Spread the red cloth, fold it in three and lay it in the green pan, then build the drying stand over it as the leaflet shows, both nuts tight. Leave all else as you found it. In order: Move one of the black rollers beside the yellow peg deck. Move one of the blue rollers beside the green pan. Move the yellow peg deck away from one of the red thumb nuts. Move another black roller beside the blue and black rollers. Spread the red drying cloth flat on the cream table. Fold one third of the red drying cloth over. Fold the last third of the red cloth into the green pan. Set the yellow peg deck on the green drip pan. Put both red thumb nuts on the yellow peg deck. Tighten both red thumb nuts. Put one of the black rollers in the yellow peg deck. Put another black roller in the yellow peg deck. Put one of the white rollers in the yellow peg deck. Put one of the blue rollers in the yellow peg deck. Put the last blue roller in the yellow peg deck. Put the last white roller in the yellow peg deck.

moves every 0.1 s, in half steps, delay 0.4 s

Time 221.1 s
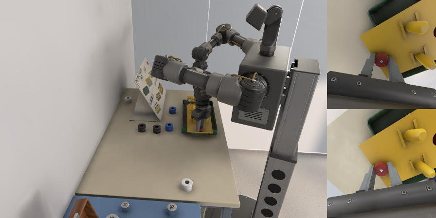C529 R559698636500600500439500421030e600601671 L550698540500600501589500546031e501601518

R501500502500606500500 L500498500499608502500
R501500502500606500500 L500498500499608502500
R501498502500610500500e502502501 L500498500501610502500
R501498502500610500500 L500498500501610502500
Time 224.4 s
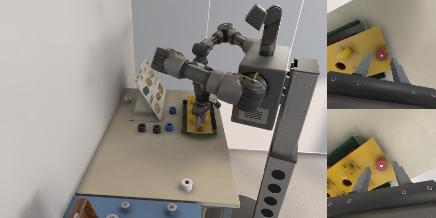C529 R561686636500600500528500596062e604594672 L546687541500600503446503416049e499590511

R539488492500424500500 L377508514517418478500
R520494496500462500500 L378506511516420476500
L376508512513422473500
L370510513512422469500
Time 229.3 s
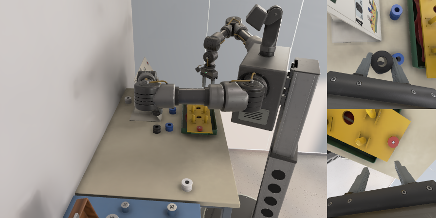C529 R574680633500600500443500582062e613590674 L497681565517587547594500466044e486609473

L584500594500506500500
L582502595502506499500e540496607
L582502595502506499500e548498605
L583502596
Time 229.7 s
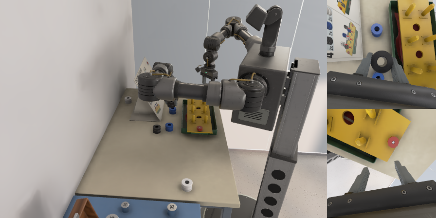C529 R574680633500600500443500582062e613590674 L518678582518587546593500464044e490609494

L580504593500504500500
L568506580501504502500
L554514561501504502500
L529528535
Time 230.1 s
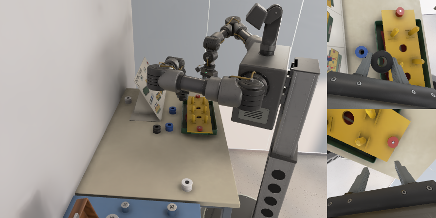C529 R574681633500600500443501582062e612590674 L537679605520587546592500460044e500609517

L510540512
L500546500502500499500
L498550499
L500550500
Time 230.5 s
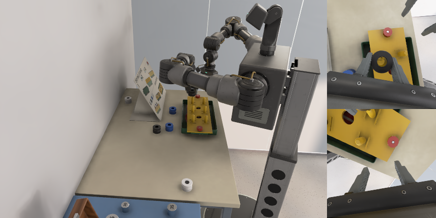C529 R574681633500600500443500582062e612590674 L549682618521587545591500457044e511611531

L500546500500500500513
L500528500
L500510500
hold
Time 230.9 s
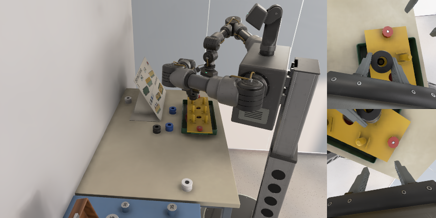C529 R573680633500600500443500582062e612590674 L549692618521587545590500457044e512618531

L499496498
L500468500
L498442494500500500505
L497436470
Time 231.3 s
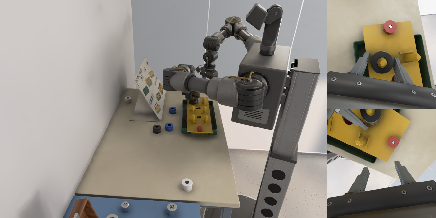C529 R574680633500600500443500582062e612590674 L549696619521587545590500457057e512621531

L496452438
L493474414
R494498495 L489492399
R474496476 L490500395
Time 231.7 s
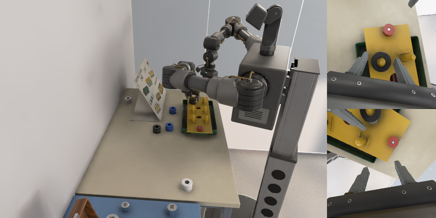C529 R574681633500600499443501582062e613590674 L549688618521587545590500457062e510614529

R451494454 L491502392
R428492432 L491502392
R413492419 L491502392
R407490413e383480430 L491502392499498498500
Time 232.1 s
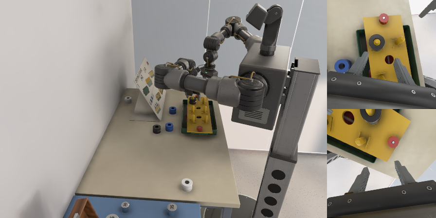C529 R573680632500600500443501583062e610589673 L547683599521586546591501458062e499613514

R407490413e395480427 L490504395497494497500
R405492413499496502500e402490423 L489506393493486492500
R407498413497492503500e415502425 L486506396492476486500e481502399
R405504413495486504500e421508425 L481510395489462478500e483504392
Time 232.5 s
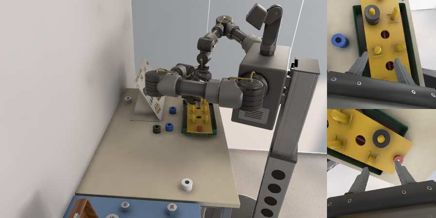C529 R557679618501600500443501582062e587586661 L545683577521586546591501458062e491614497

R407510413493480504500e431516429 L480514397486452473500e488510389
R407514413489472505500e440520432 L476518399483440465500e500514379
R407522413488468508500e444528431 L475520401480428460500
R405526413486464510500e451528433 L474520405476420455500
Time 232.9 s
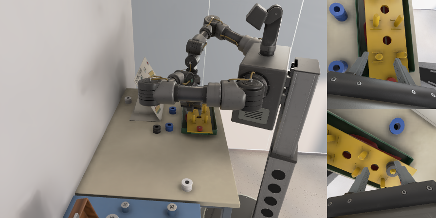C529 R538678599500600498440501580062e567585645 L543684555521586546595492471062e486615476

R408528415485460513500 L474520412476418455500
R408528417486460515500 L471520410474416455500
R411528418488460514500 L472520406474416454500
R425524429489466514500 L475516403474420455500
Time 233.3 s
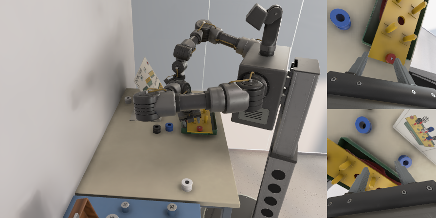C529 R518682580497600490425504566062e555590629 L538688534522587545592466519062e487617450

R442518446491474513500 L477512401477424459500
R467510472 L480508397478430463500
R488502495499496504500 L483504399478436467500e571480395
R499500504 L484500398479442471500e576476404
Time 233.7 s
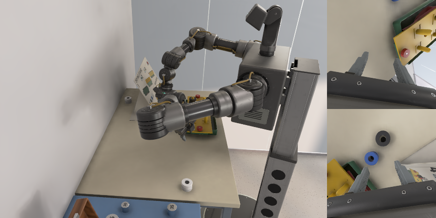C529 R499687563494598479409503542062e547598613 L532692514525587544548450572062e496618425

L485498400482448474500e582478411
L486496396484450474500
L488494397484454475500
L488494395484454475500
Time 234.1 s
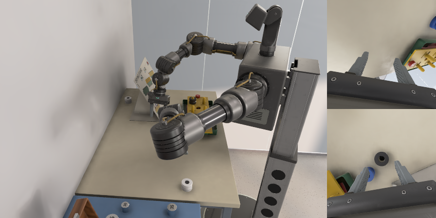C529 R493689557491597476406500534062e545600610 L527694490526587543488459590062e511615402

L488494397484454475500
L486494396482454476500
L487494400482454476500
L488494410486460479500
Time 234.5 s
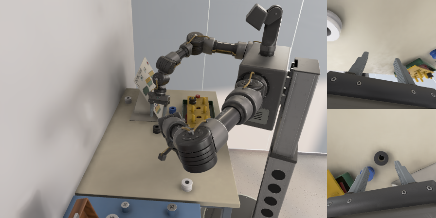C529 R493689557491597476406500534062e546600610 L525693471527587542454472585062e530612386

L490496424489468483500
L493498456493482490500
hold
L500500500
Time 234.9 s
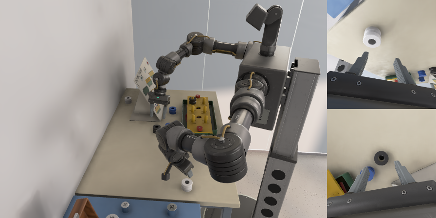C529 R493689557491597476406500534062e546600610 L522691449527586542425492566062e546610378

L501500502498500501500
hold
hold
R500530492
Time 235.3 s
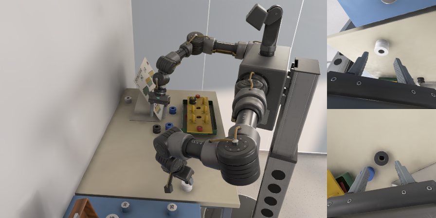C529 R493689557491597476406500534062e546600610 L521691441528586542418499557062e548610377

R495560485
R495570483e490546474
R494560485e493540475
R495554485e495540476
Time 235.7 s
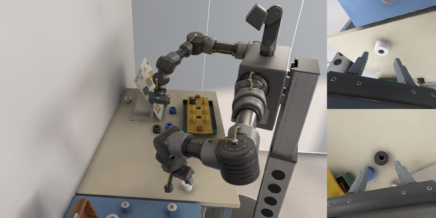C529 R493691557491597476406499534062e545601609 L522691441528587541418499557062e548610377

R497548488e496534480 Le498506501
R500530494
R501512498
hold
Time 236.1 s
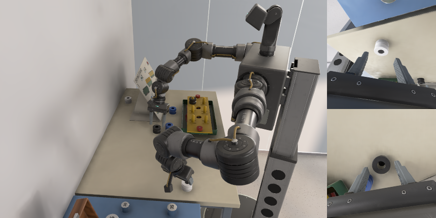C529 R492705553491597476406500534062e544611604 L521691441528587541418500557062e548610377

R500498500500500500460
R501498502500500500460
R501500502500500500460
R500500500500500500460
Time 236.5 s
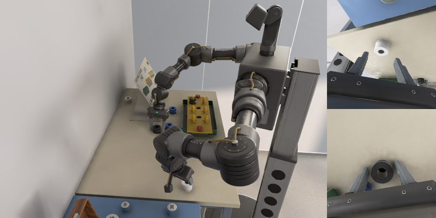C529 R492709552491597476406500534062e543613602 L521691441528587541418500557062e548610377

R500500500500500500460
R500500500500500500490
R501496502500500500490
R502476506500500500490
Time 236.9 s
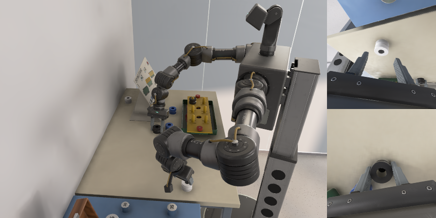C529 R492709552491597476406500534045e543613602 L521691441528587541418500557062e548610377

R503454512
R507438517
R507432517
R508434519
R506444513
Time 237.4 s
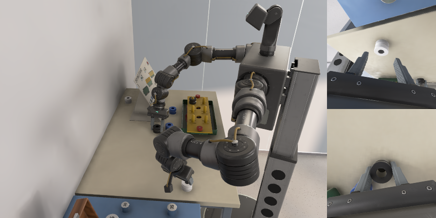C529 R492705553491597476406499534045e544610604 L521691441528587541418500557062e548610377

R503468510
R501488502
hold
hold
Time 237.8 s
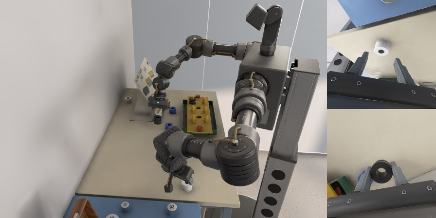C529 R493692557491597476406499534045e545601610 L521691441528587541418500557062e548610377

R531492499e509486522
R564484498e517476543
R587478499
R596476499
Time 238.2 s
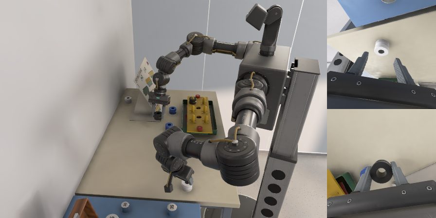C529 R493689557491597476406500534045e545600610 L521691441528587541418500557062e548610377

R597476496
R599476496
R599478498499496498500e520478534
R602480499499490498500e520478532
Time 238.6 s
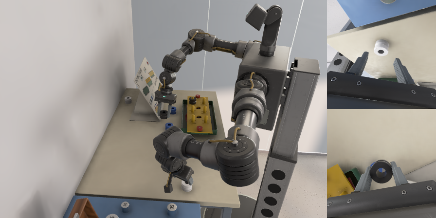C529 R509685557490597476406499534045e550595620 L522691441528587541418500557062e548610377

R601486503499482498500e518480526
R602490507499474498500
R601496512499466498500
R600500514499458498500
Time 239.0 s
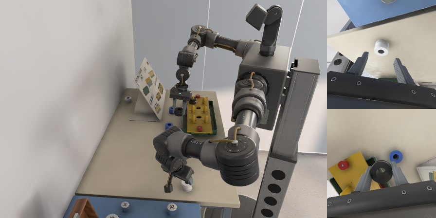C529 R527681556491597476405499532045e554591627 L521691441528587541418500557062e548610377

R589508513499460498500
R574516509500466500500
R543530506500480500500
R515542502499492498500
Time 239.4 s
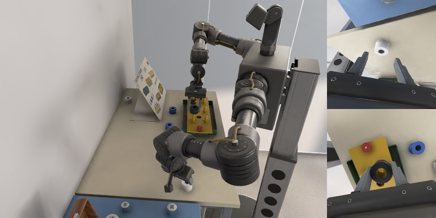C529 R551680558497597474400500508044e558590633 L521691441528587541418500557062e548610377

R502548501
R500548500e493540496
R501548502
R501544502501500502513
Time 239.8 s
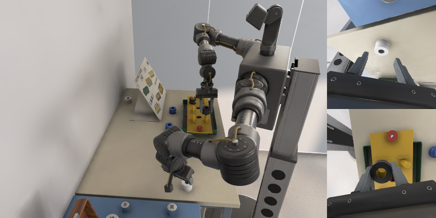C529 R561684560502596474400500492045e557596635 L522691441528587541418500557062e548610377

R499528502
hold
hold
R502494499
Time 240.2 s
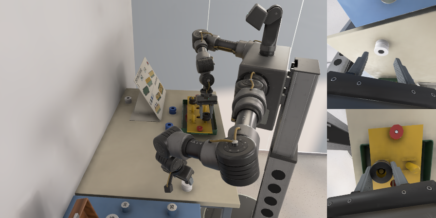C529 R561694559503596473400500492044e556605634 L521691441528587541418500557062e548610377

R500468500
R502440506500500500505
R505436532
R512450561
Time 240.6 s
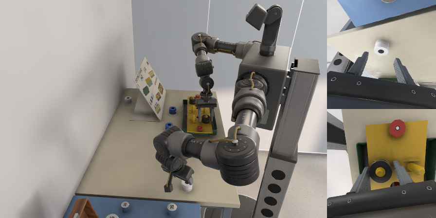C529 R561697560502596473400500492057e556606635 L521691441528587541418500557062e548610377

R515472587502500499500
R518488603504500499500e580478581
R521496606508500500500
R519494605511500501500
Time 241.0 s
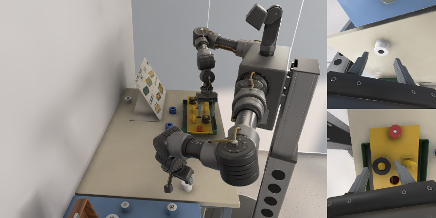C529 R562686564502596474400500492062e562595641 L521691441528587542418500557062e548610377

R519494607513500500500
R520496611515500500500
R520498609517500501500e572484539
R518496609517500501500e573484535
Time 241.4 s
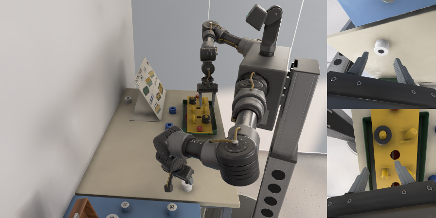C529 R566683585502597477400500492062e579591657 L521691442528587541418500557062e548611377

R518496609517500501500e577490534
R519496607515500502500
R518496597515500500500
R515496579513500500500
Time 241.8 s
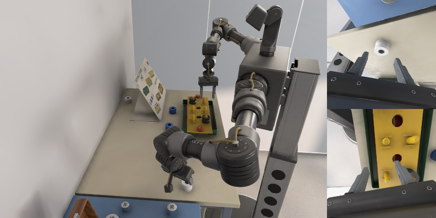C529 R570682608501599487400500492062e596589667 L521691441528587541418500557062e548610377

R507498546
R501498518
R498500501502500499500
hold
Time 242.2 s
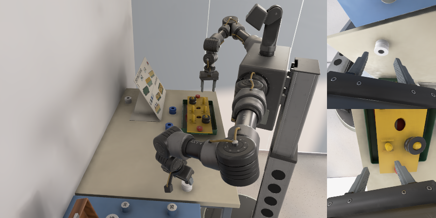C529 R574681630500600498400500492062e611589673 L522691441528587541418500557062e548611377

L502504501
L508526512
L516550525
L516558526500502500500
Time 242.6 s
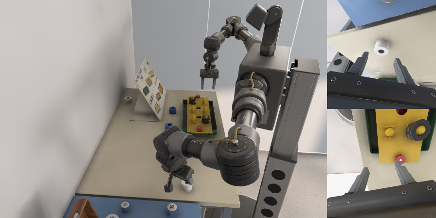C529 R574681633500600499400500492062e613589674 L521691441528587541418500557062e548611377

L516554525
L515548523500500500500
L516542520
L510526512
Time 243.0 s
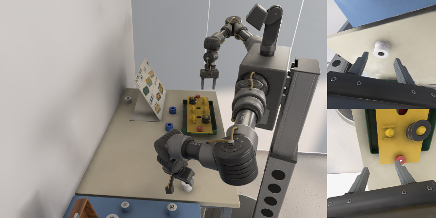C529 R574681633500600499400500492062e613589673 L524698445528587541418500557062e544611379

hold
hold
L500500500500500500460
L500500500500500500460
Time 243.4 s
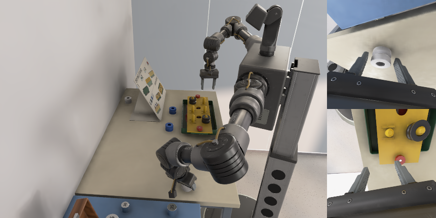C529 R574681633500600500400500492062e612589673 L527708449529586541418500557062e539613381

L500500500500500500460
L500498500500500500460
L502500499500500500460
L502500499500500500490
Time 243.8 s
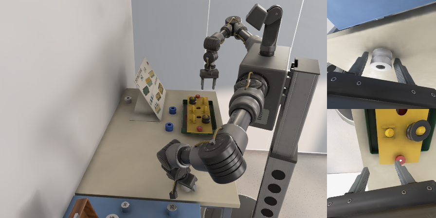C529 R574681633500600500400500492062e612589673 L527708449529587541418500557060e539613381

L499496498500500500490
L493478490500500500490
L486460481
L482446476
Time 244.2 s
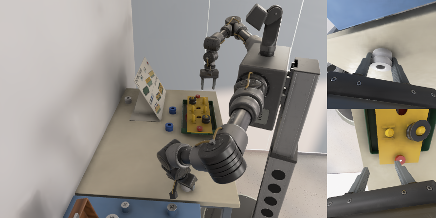C529 R574681633500600499400500492062e612589673 L527708449529587541418500557045e539612381

L481440472
L481442472
L482450476
L490470486
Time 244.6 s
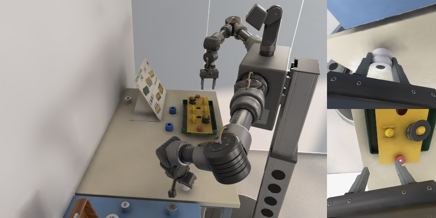C529 R574681633500600499400500492062e612589673 L524699445528587541418500557045e543611379

hold
hold
hold
hold
